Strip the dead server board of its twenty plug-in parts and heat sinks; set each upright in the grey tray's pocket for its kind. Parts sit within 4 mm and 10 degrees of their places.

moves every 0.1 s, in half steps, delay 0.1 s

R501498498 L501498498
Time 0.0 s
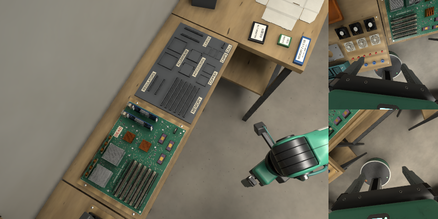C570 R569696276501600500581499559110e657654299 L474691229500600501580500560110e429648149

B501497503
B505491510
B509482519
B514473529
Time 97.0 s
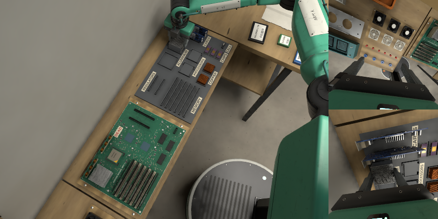C570 R514743416501600500588500452057e604664410 L457691201500600500527500596110e499649119

R501500498
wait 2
R501500498500500500510
R501500498500500500509
hold
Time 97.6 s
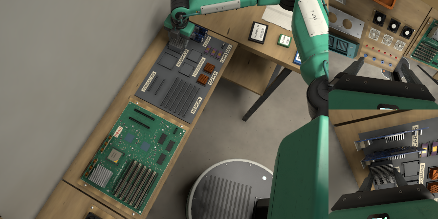C570 R514743416501600500588499452067e604664410 L457691201500600500527500596110e499649119

hold
hold
hold
R501480498
R500460497
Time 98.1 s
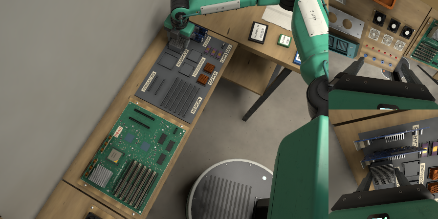C570 R514743416501600500588499452066e604664410 L457691201500600500527500596110e499649119

R493448481
R484446460
R469458435
R458476413e454506498
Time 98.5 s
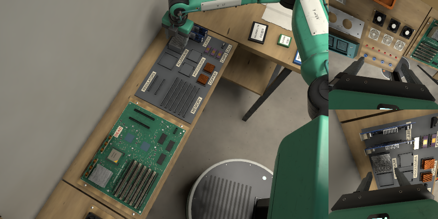C570 R510731408501600500588500452066e602663411 L457691201499600500527500596110e499649119

R456490403
R454496402500500500487
R454498402
R456498403
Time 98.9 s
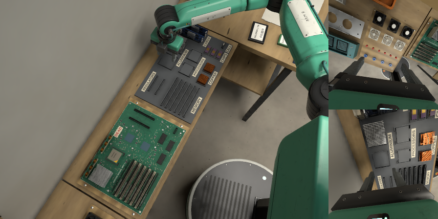C570 R500730387501600500588499452053e589666409 L457691201500600500527500596110e499649119

R454498402
R454498405
R456498403
R457498404e422514472
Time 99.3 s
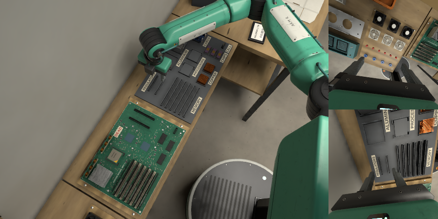C570 R490730368501600500588500452053e577670406 L457691201500600500527500596110e499649119

R456498403
R454498402
R456498403
R456498406
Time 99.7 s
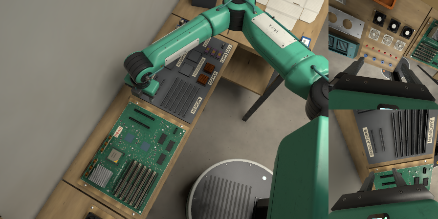C570 R480730347501600500588499452053e560673399 L457691201500600500527500596110e499649119

R456498406
R456498406
R456498406
R456498406
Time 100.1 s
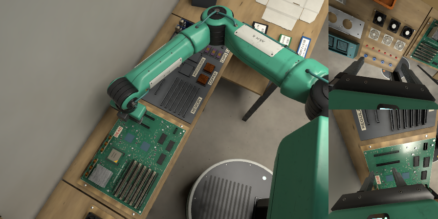C570 R468730323501600501588499452053e538677383 L457691201500600500527500596110e499649119

R456498403
R458500407
R461504415
R467508431
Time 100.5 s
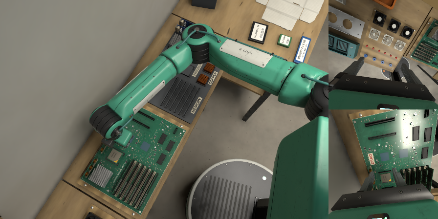C570 R458731303501600501588499452053e524678367 L457691201500600500527500596110e499649119

R480510455
R491510477
R498506493
R501502498
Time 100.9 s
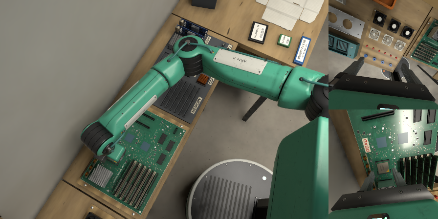C570 R455733296501600500588499452053e521679361 L457691201500600500527500596110e499649119

hold
hold
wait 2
R503498503
R503498505
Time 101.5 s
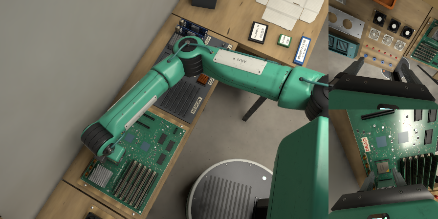C570 R455733296501600500588500452053e521679361 L457691201500600500527500596110e499649119

hold
hold
hold
R503514500
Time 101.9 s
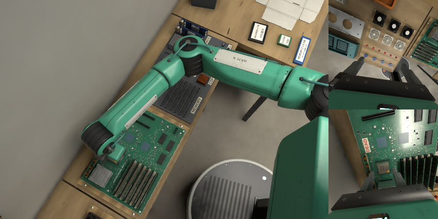C570 R455733296501600500588500452053e521679361 L457691201500600500527500596110e499649119

R503530500
R503536500
R502532501
R503526503
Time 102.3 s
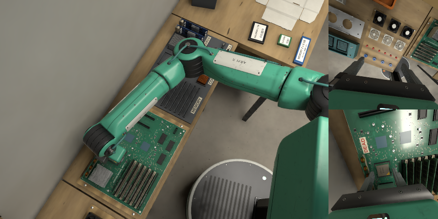C570 R455739296501600500588500452053e521682361 L457691201500600500527500596110e499649119

R503516503
hold
hold
R503498500500500503460
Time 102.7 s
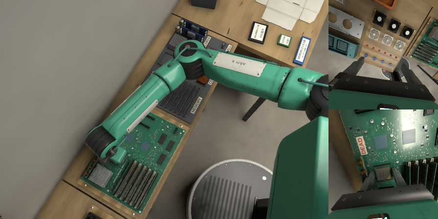C570 R455743296501600500588500452053e522684360 L457691201500600500527500596110e499649119

R503498500500500503460
R502498501500500500460
R502498501498500499490
R502498501500500500490
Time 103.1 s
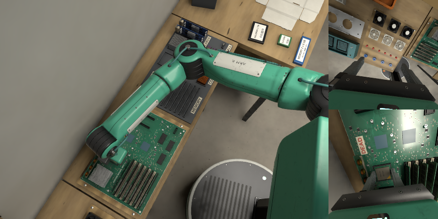C570 R455743296500600501588500452044e522684360 L457691201500600500527500596110e499649119

R503498503500500500490
hold
hold
hold
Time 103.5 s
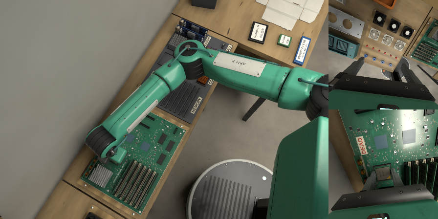C570 R455743296500600500588500452044e522684360 L457691201500600500527500596110e499649119

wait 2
R503494500
R503490500
R502488501
R502486501
R502474501
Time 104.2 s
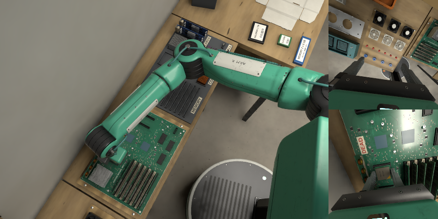C570 R455741296500600500588500452044e522683360 L457691201500600500527500596110e499649119

R503462503
R506460508
R514464517
R532476540
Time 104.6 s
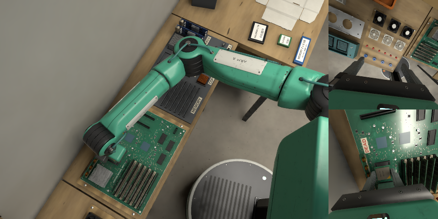C570 R455734297500600500588500452044e522679363 L457691201500600500527500596110e499649119

R547484562
R557492579
R561496582
R565498585
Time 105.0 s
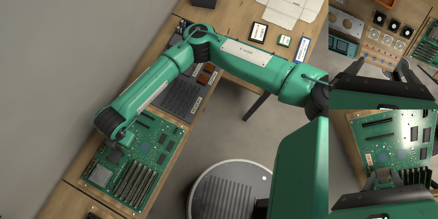C570 R464731309500600500588500452044e530678374 L457691201500600500527500596110e499649119

R562498585
R562500585
R562500585
R563500587
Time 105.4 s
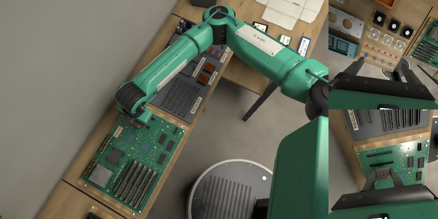C570 R477731327500600500588500452044e546677390 L457691201500600500527500596110e499649119

R562498585
R561498582
R563498584
R563498584
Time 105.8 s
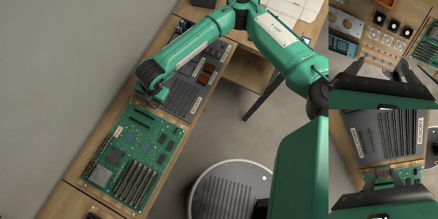C570 R493731348500600500588500452044e571673404 L457691201500600500527500596110e499649119

R562498585
R560498584
R562500585
R563498584
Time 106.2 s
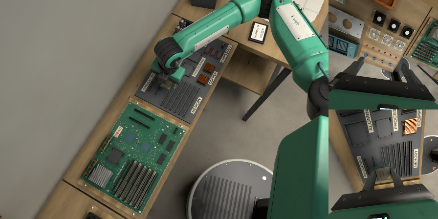C570 R506731367500600500588500452044e592667409 L457691201500600500527500596110e499649119

R563498584
R562498585
R560500584
R561508582
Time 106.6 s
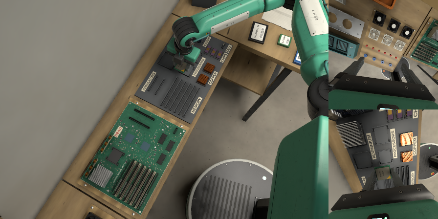C570 R518731384500600500588500452044e606662411 L457691201500600500527500596110e499649119

R560518578
R545536561
R531548541
R518544523
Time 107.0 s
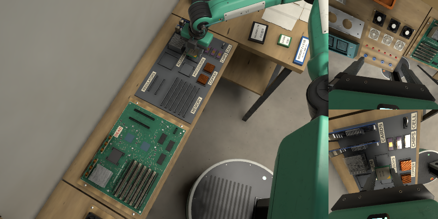C570 R530736400500600500588500452044e619656410 L457691201499600500527500596110e499649119

R506528508
R503512500
hold
hold
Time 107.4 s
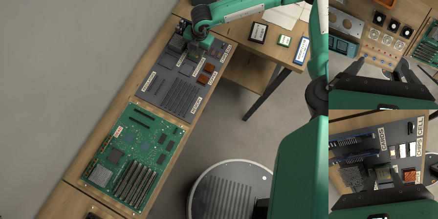C570 R532743403500600500588500452044e620657410 L457691201500600500527500596110e499649119

hold
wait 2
R500498497
R499498494
hold
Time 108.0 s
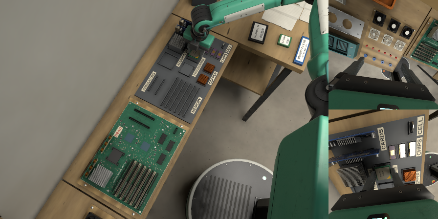C570 R532743403500600500588500452044e619657410 L457691201500600500527500596110e499649119

hold
hold
R500506500
R500514500
R501514498
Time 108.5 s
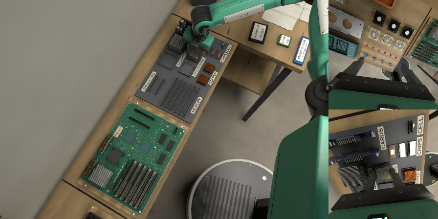C570 R532745403500600500588500452044e619658410 L457691201500600500527500596110e499649119

R501510498
R501504498
hold
hold
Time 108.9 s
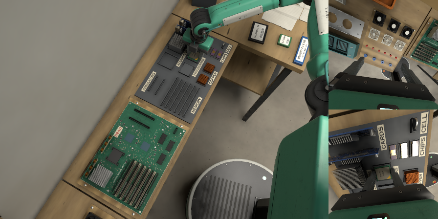C570 R532746403500600500588500452044e618658410 L457691201500600500527500596110e499649119

R501500498500500500510
R501500498500500500509
hold
hold
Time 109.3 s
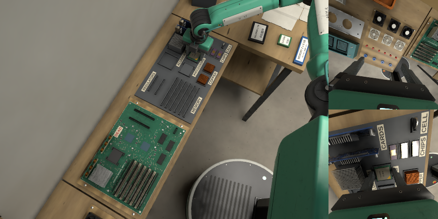C570 R532747403500600500588500452053e618658410 L457691201500600500527500596110e499649119

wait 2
R503480500
R501460498
R498436496
R492422485
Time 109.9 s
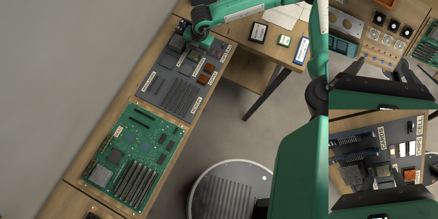C570 R532741403500600500588500452053e619657410 L457691201500600500527500596110e499649119

R474430460
R457450433e452512507
R446472418
R441488414500500500513
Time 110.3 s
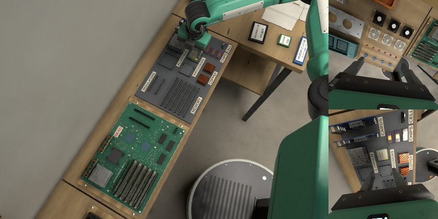C570 R525728392500600501588500452053e616657410 L457691201499600500527500596110e499649119

R444498411
R444498411
R441498409
R441498412
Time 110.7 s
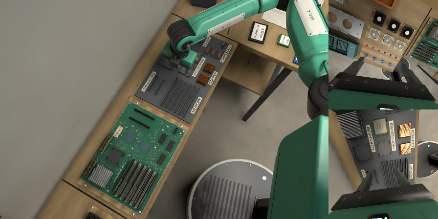C570 R511727373500600501588500452066e598664410 L457691201500600500527500596110e499649119

R441498412e400524479
R441498412
R441498412
R442498413
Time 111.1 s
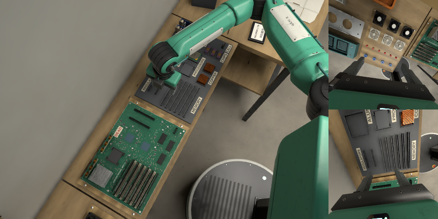C570 R498727354500600501588500452066e577670406 L457691201500600500527500596110e499649119

R442498410
R444498411
R442498413
R441498414
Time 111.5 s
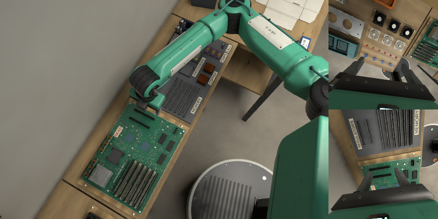C570 R484727334501600501588500452066e556675397 L457691201500600500527500596110e499649119

R442500413
R442500410
R442498413
R441496414
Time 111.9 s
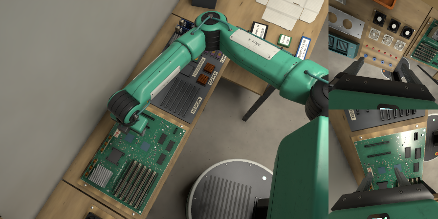C570 R469727312501600501588500452066e533678378 L457691201500600500527500596110e499649119

R442498413
R442498413
R443498416
R443498416
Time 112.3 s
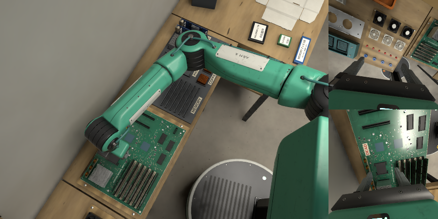C570 R455727293501600501588500452066e519677360 L457691201500600500527500596110e499649119

R449502421
R457508433
R472512459
R487512481
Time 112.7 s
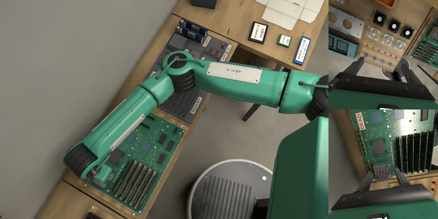C570 R446729278501600501588499452066e512676344 L457691200500600500527500596110e499649119

R495506496
hold
R502498501
hold
hold
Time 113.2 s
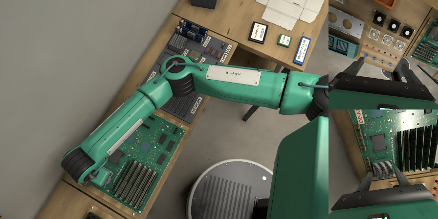C570 R445730277500600500588500452066e511677342 L457691201500600500527500596110e499649119

hold
R505498504
hold
hold
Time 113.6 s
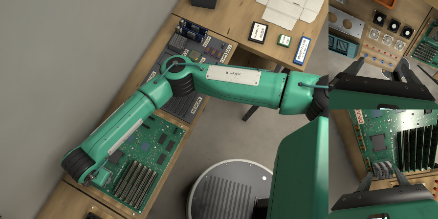C570 R445730278500600500588500452066e511677343 L457691201500600500527500596110e499649119

hold
R503514503
R503528503
R503528503
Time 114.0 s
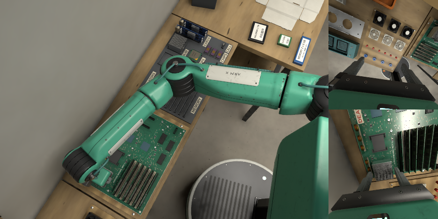C570 R445734278500600500588500452066e512678343 L457691201500600500527500596110e499649119

R502518501
hold
R503500500
R503498500500500500460
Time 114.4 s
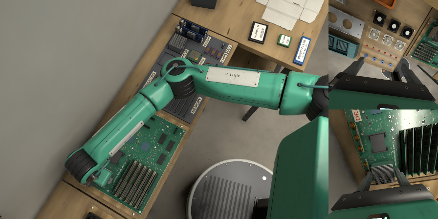C570 R445736278500600500588500452066e512680342 L457691201500600500527500596110e499649119

R503498503500500500460
R503498503500500500460
R503498503500500500490
R503498503499500502490
R503498503500500500490
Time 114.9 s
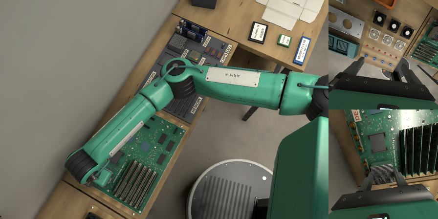C570 R445736278500600500588500452057e512680342 L457691200500600500527500596110e499649119

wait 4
R503494503
R503488503
R503486503
R503480503
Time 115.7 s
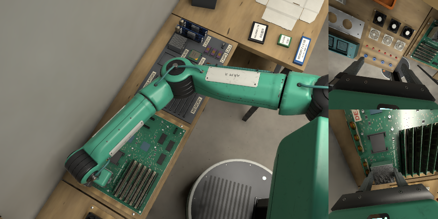C570 R445736278500600500588500452057e512680342 L456691201500600500527500596110e499649119

R503474500
R503462503
R510462519
R521472541
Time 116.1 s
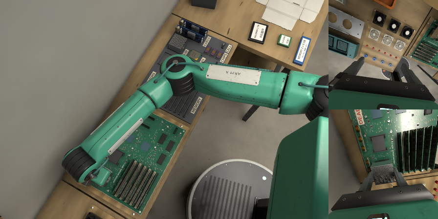C570 R445730278501600501588500452057e511677343 L457691201500600500527500596110e499649119

R535482568
R546490588
R550494599
R552498600
